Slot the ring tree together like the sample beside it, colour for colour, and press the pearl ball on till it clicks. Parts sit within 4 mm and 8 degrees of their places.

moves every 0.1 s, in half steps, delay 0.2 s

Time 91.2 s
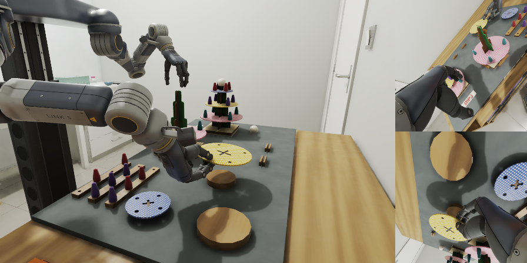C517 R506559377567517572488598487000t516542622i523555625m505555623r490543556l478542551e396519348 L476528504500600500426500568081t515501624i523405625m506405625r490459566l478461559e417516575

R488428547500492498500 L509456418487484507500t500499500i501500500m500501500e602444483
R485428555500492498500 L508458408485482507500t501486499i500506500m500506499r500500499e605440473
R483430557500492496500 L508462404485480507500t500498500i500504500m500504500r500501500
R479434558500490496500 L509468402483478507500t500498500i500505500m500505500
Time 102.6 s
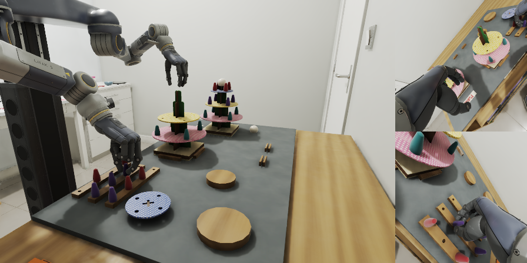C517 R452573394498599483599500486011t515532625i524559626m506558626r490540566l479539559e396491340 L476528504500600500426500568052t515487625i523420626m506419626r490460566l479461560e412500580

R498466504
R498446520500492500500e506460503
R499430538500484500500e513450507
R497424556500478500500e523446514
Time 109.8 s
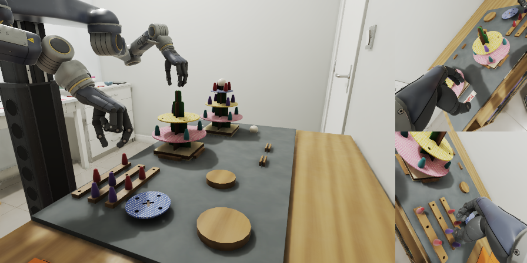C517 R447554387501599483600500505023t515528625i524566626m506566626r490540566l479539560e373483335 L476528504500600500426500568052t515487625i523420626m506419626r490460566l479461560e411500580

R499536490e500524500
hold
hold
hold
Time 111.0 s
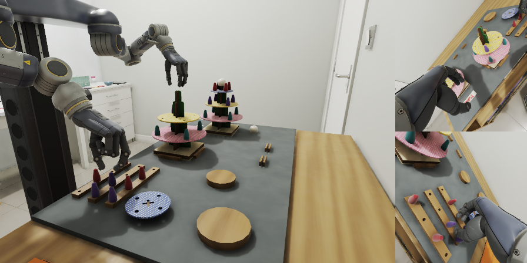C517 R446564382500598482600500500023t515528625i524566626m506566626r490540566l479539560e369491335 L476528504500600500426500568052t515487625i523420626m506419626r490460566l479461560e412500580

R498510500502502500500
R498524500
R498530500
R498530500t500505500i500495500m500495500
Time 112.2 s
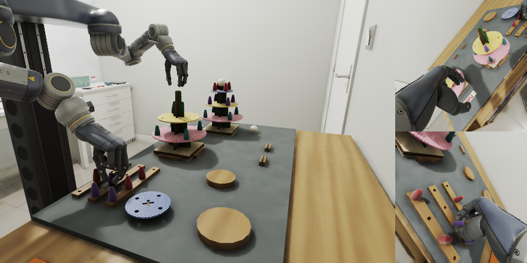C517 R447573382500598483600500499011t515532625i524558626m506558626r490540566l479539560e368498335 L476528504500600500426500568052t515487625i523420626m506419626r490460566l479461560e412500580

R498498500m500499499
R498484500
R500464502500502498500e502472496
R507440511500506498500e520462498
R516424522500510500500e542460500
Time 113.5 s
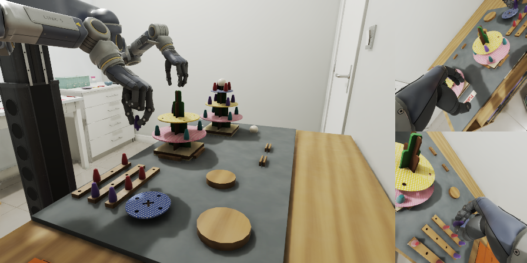C517 R462539402496599484597500477010t515533624i524558626m506558625r490540564l479539558e401484343 L476528504500600500426500568052t515487625i523420626m506419626r490460566l479461560e411500580

R554448573498518500500
R556452575500520498500
R558456575500520498500
R557462577500518500500e557478599
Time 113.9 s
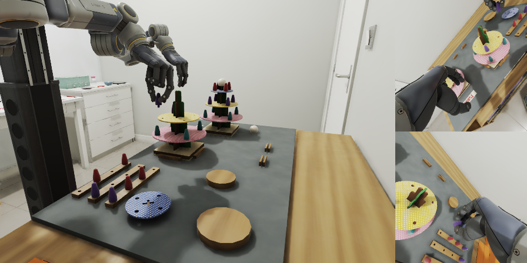C517 R474528418494598484593500463010t515533624i524558626m506558625r490540564l479539558e422477360 L476528504500600500426500568052t515487625i523420626m506419626r490460566l479461560e411501580

R557472579500518500500e549484603
R557486577500518498500e541494604
R552510569500516498500
R545532558500512498500
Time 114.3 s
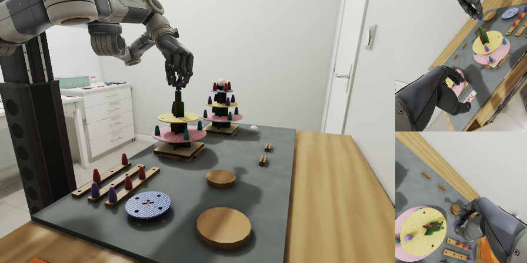C517 R487521435491598485587500450010t515533624i524558626m506558625r490540564l479539558e435474382 L476528504500600500426500568052t515487625i523420626m506419626r490460566l479461560e411500580

R533558541500512498500
R518574524500512498500
R507570511500508498500e506532525
R502554502500504498500
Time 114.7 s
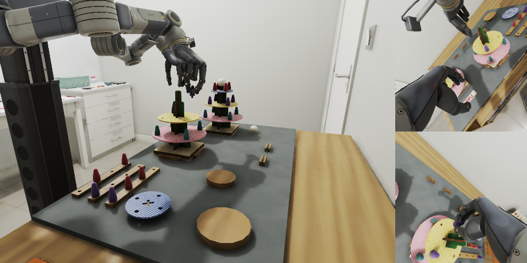C517 R496530447490598485581500441010t515533624i524558626m506558625r490540564l479539558e441478400 L476528504500600500426500568052t515487625i523420626m506419626r490460566l479461560e411500580

R498528500
hold
hold
hold
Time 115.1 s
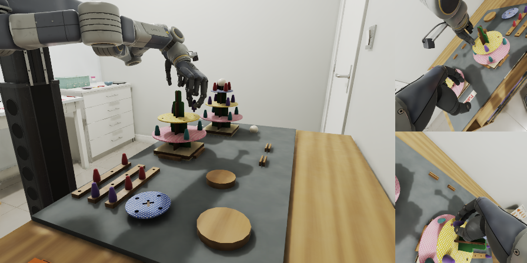C517 R497540448490598486579499439010t515533624i524558626m506558625r490540564l479539558e442484403 L476528504500600500426500568052t515487625i523420626m506419626r490460566l479461560e411500580

hold
hold
R496498498
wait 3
R498504500
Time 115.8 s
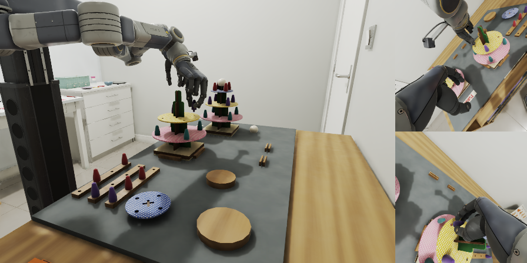C517 R497540448490598486579499439010t515533624i524558626m506558625r490540564l479539558e442484403 L476528504500600500426500568052t515487625i523420626m506419626r490460566l479461560e411500580

R498510500
R496514500
R496512500
R498512498
R498510498
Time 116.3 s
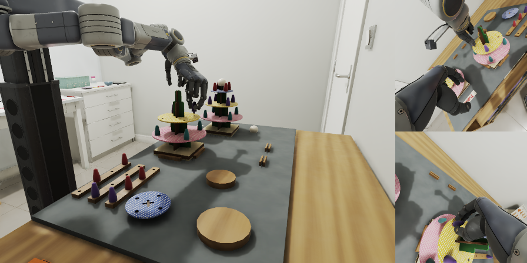C517 R497541448490598486579499439010t515533624i524558626m506558625r490540564l479539558e442485403 L476528504500600500426500568052t515487625i523420626m506419626r490460566l479461560e411500580

R496506500
hold
hold
R498498498
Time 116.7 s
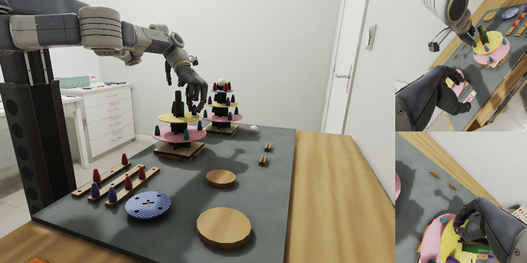C517 R497544448490598486579499439010t515533624i524558626m506558625r490540564l479539558e442486403 L476528504500600500426500568052t515487625i523420626m506419626r490460566l479461560e411500580

Rt501503500m500499500r500500499
Rt500501500i500499500r500500499
Rt500499500i500501500m500501500r500500501
Rt500498500i500502500m500502500r500500501
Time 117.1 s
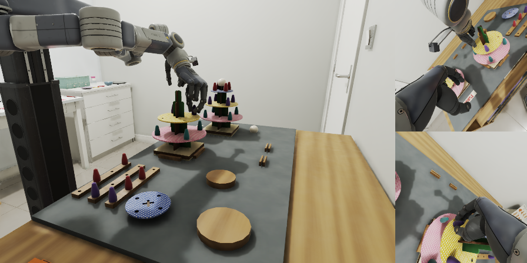C517 R497544448490598486579499439011t515532625i524558626m506558625r490540564l479539558e442487403 L476528504500600500426500568052t515487625i523420626m506419626r490460566l479461560e411500580

Rt500497500i500504500m500504500
Rt500496500i500505500m500505500
Ri500507500m500506500l500500501
Ri500504500r500500501
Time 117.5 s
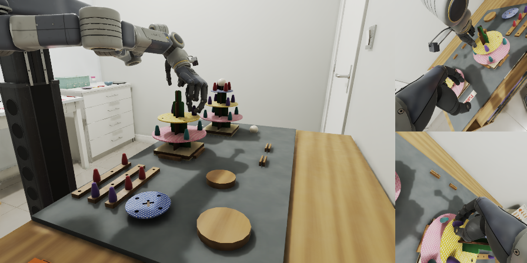C517 R497544448490598486579499439014t515531625i524560626m506559626r490540564l479539558e442487403 L476528504500600500426500568052t515487625i523420626m506419626r490460566l479461560e411500580

Ri500502499l500500501
Ri500500499r500500501l500500501
R496494500
R496474500
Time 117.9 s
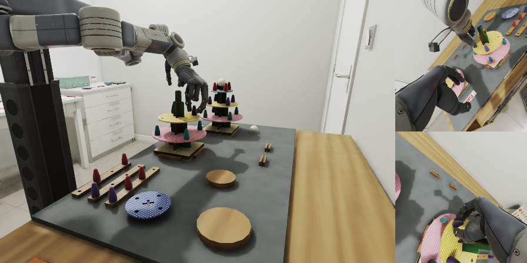C517 R497544448490598486579499439024t515527625i524566626m506566626r490540565l479539559e442487403 L476528504500600500426500568052t515487625i523420626m506419626r490460566l479461560e411500580

R496450498
R495428493502498500500e497460492
R491416487502496498500
R483422470502494498500t500501500
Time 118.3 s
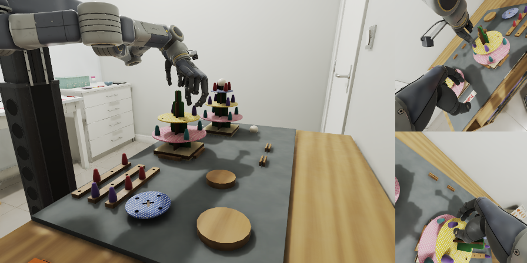C517 R497537448490598486579499439024t515527625i524566625m506566626r490540566l478539559e442484403 L476528504500600500426500568052t515487625i523420626m506419626r490460566l479461560e411500580

R470438449502492498500
R460460428504492498500e476478414
R453484414504490498500e465490397
R448508405504490498500e454500389
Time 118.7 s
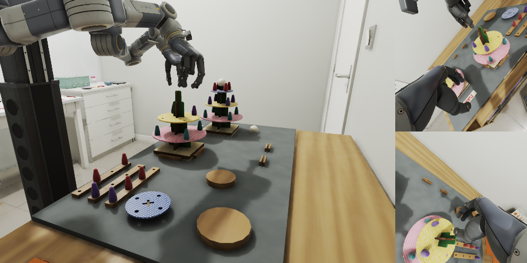C517 R493521440492599487582499443023t515528625i524566625m506566626r490540566l478539559e439476394 L476528504500600500426500568052t515487625i523420626m506419626r490460566l479461560e411500580

R446524405504490498500
R448534407504488498500
R450540409504488498500e425528399
R450546411506488499500e414528406
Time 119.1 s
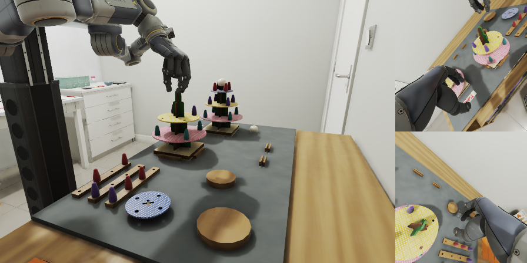C517 R483523422495599490586499449023t515528625i524566625m506566626r490540566l478539559e429475370 L476528504500600500426500568052t515487625i523420626m506419626r490460566l479461560e411501580

R450548411506488499500e403532413
R450550411504488498500e394538422
R452552411504488498500e384538432
R452554411504488498500e378534445
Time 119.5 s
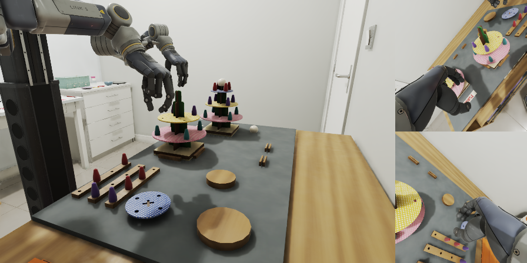C517 R472534400497600494591500458023t515528625i524566625m506566626r490540566l478539559e411482349 L476528504500600500426500568052t515487625i523420626m506419626r490460566l479461560e411500580

R451554413504490498500e373536459
R453554414504490498500e374534473
R453556416504490498500e381528487
R457560420504492498500e390526496
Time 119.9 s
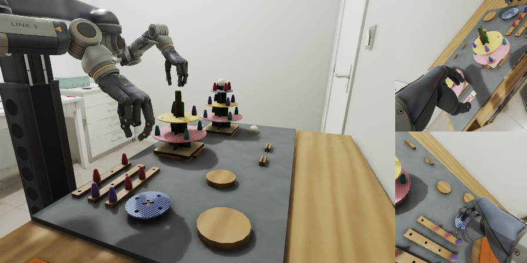C517 R462546381499600497594500467023t515528625i524566625m506566626r490540566l478539559e384490337 L476528504500600500426500568052t515487625i523420626m506419626r490460566l479461560e411501580

R462560430504492498500
R474554454
R486544477500498500500
R495524493
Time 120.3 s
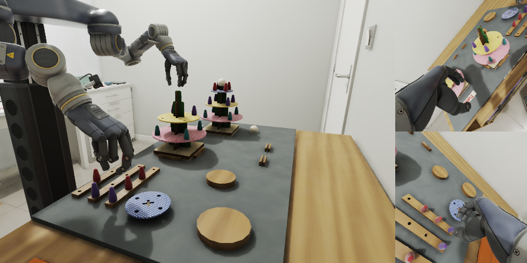C517 R454558367500600500596500472023t515528625i524566625m506566626r490540566l478539559e360496335 L476528504500600500426500568052t515487625i523420626m506419626r490460566l479461560e411501580

R498506500500500500500
hold
hold
R498510500
R498524502500498500500
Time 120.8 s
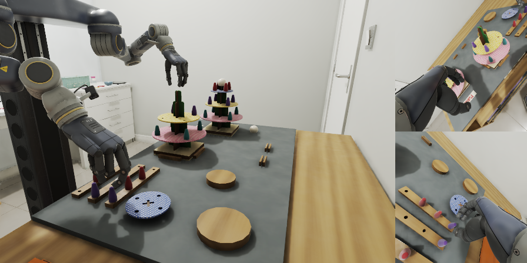C517 R453564364500600500596500473023t515528625i524566625m506566626r490540566l478539559e357499336 L476528504500600500426500568052t515487625i523420626m506419626r490460566l479461560e412501580

R498532502
R500532502t500506500i500496500m500495500
R498526500i500495500m500494500e504510502
R498518500t500506500i500495500m500494500e504508502
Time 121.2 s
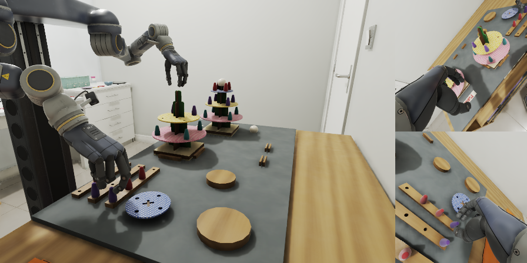C517 R453568364500600500597500474023t515528625i524566625m506566626r490540566l478539559e357502336 L476528504500600500426500568052t515487625i523420626m506419626r490460566l479461560e411501580

R498508500t500506500i500495500m500494500e502506502
R498502502t500501500i500495500m500494500
Rm500499499
Rt501505498i499499499m500498498
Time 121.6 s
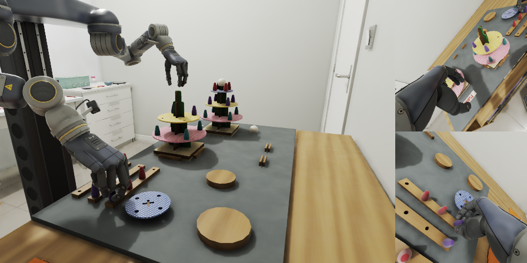C517 R453573364500600500597500474011t514534625i524561626m506559626r490540566l478539559e357505337 L476528504500600500426500568052t515487625i523420626m506419626r490460566l479461560e411500580

Rr500500499l501500499
Rr500500498
R498498500l500500498
R500484500
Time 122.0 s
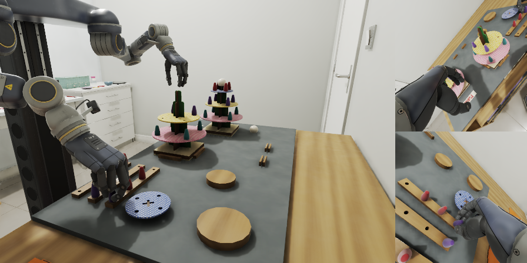C517 R453573364500600500597500474010t515534625i524560625m506558625r490540566l479539559e357505337 L476528504500600500426500568052t515487625i523420626m506419626r490460566l479461560e411500580

R502466504
R510450521500496500500
R521440540500492500500e537464489
R531440559500490500500e561466491
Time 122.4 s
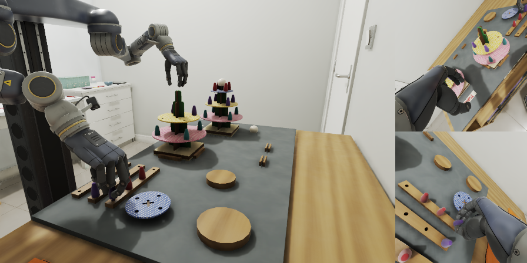C517 R453569364500600500597500474010t515535625i524561625m506559625r490540564l478539557e357503337 L476528504500600500426500568052t515487625i523420626m506419626r490460566l479461560e411500580

R538444572500488500500
R543448580500486500500
R543452582500486498500e588482508
R543456582500486498500t500504499e587478512
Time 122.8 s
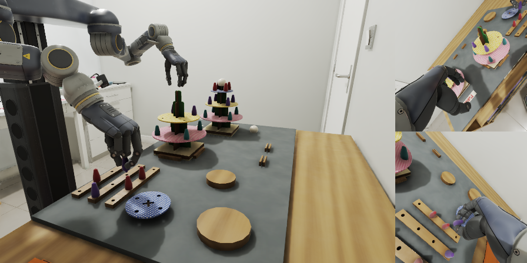C517 R459557376500600500598500481010t515535625i524561625m506559625r490540564l478539557e369496335 L476528504500600500426500568052t515487625i523420626m506419626r490460566l479461560e411501580

R543460582500484500500e591478520
R545460582500484500500e592482528
R545462582500484500500e586486532
R545464582500486498500e583482537
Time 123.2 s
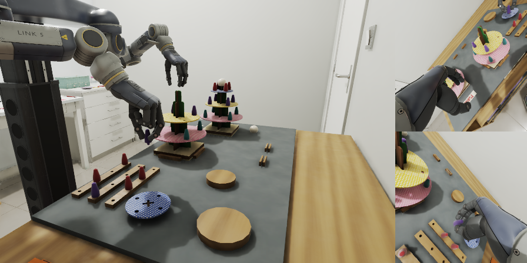C517 R469547394500600500600500493010t515535625i524561625m506559625r490540564l478539557e389492338 L476528504500600500426500568052t515487625i523420626m506419626r490460566l479461560e411500580

R545466584500486498500e583482543
R545468584500486500500e576488549
R543472582502488500500e573486557
R538484572500490498500e558490547
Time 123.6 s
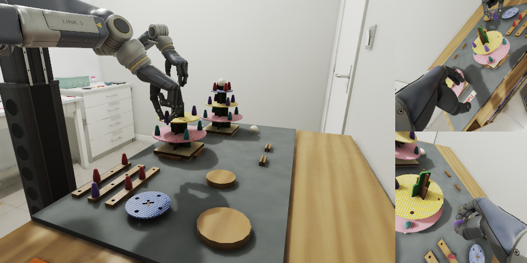C517 R479539412500600500600500504010t515535625i524561625m506559625r490540564l478539557e407488346 L476528504500600500426500568052t515487625i523420626m506419626r490460566l479461560e411501580

R529496557500492498500
R515514531
R503526512
R500516500
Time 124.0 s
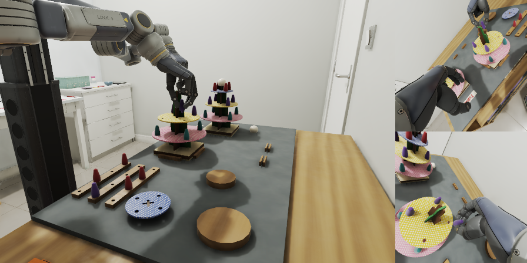C517 R488536428500600500599500512010t515535625i524561625m506559625r490540564l478539557e421486357 L476528504500600500426500568052t515487625i523420626m506419626r490460566l479461560e411500580

R498506500
hold
hold
R496504498
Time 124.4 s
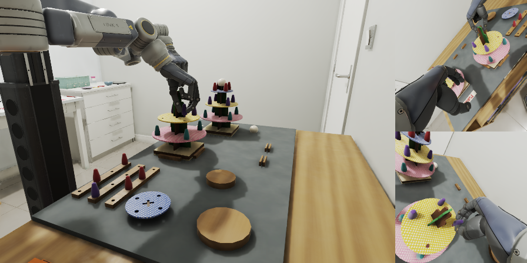C517 R489540430500600500599500512010t515535625i524561625m506559625r490540564l478539557e422488358 L476528504500600500426500568052t515487625i523420626m506419626r490460566l479461560e411500580

R496510496
R496512498
R496512498
R498512500
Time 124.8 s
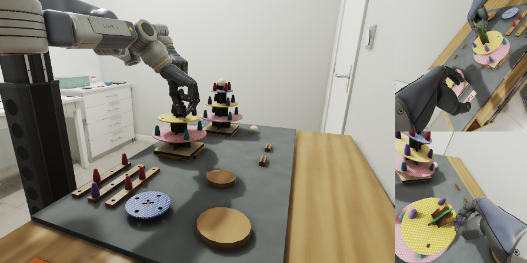C517 R489541430500600500599500512010t515535625i524561625m506559625r490540564l478539557e422489358 L476528504500600500426500568052t515487625i523420626m506419626r490460566l479461560e411500580

R498510500
R498506500
hold
hold
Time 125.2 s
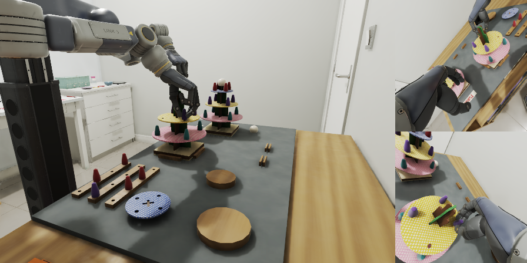C517 R489543430500600500599500512010t515535625i524561625m506559625r490540564l478539557e422491358 L476528504500600500426500568052t515487625i523420626m506419626r490460566l479461560e411500580

hold
Rt500502500i500499500m500499500
Rt499500500i500499500m500499500
Rt500499500i500502500m500502500
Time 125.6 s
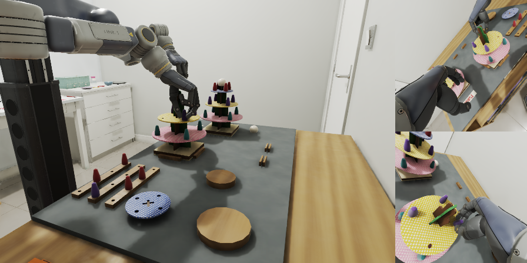C517 R489544430500600500599500512010t515535625i524561625m506559625r490540564l478539557e422491358 L476528504500600500426500568052t515487625i523420626m506419626r490460566l479461560e411500580

Rt500497500i500503500m500503500
Rt500496500i500505500m500504500
Rt500494500i500505500m500506500r500500501l500500501
Rt501496500i500502500
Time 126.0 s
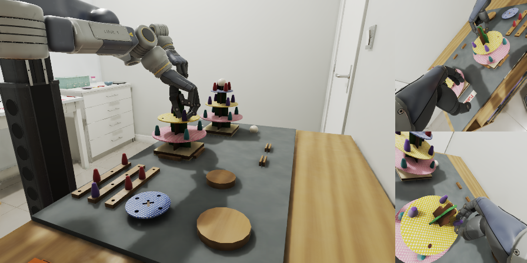C517 R489544430500600500599500512015t514532625i524563626m507561626r490540564l478539557e422491358 L476528504500600500426500568052t515487625i523420626m506419626r490460566l479461560e411500580

Rm500502500r500500502l500500502
hold
hold
R496486498l501500500
R496464500e500476498
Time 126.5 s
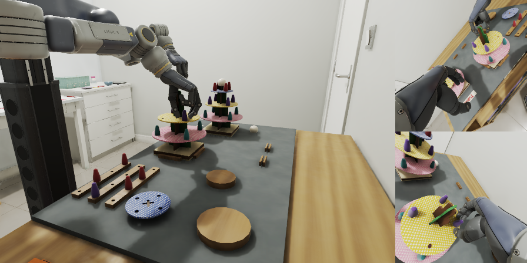C517 R489544430500600500599500512023t515528625i524566626m507566626r490540566l478539559e422491358 L476528504500600500426500568052t515487625i523420626m506419626r490460566l479461560e411500580

R494454495e496466496
R487460487500502500500e491478491
R473474467500508500500e478488480
R455494444500516500500e456496458
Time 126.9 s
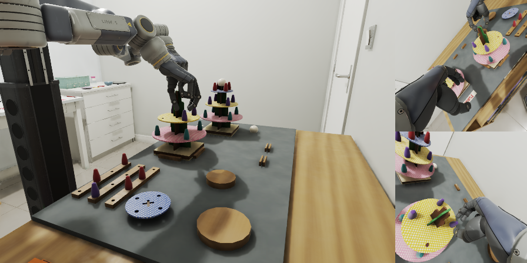C517 R489537429500600500599500512023t515527625i524566626m507566626r490540566l479539559e421487358 L476528504500600500426500568052t515487625i523420626m506419626r490460566l479461560e411500580

R442508427500520500500e440504449
R435520420500522500500e432510450
R433528420500526500500e428512453
R435528420500528500500e425512457
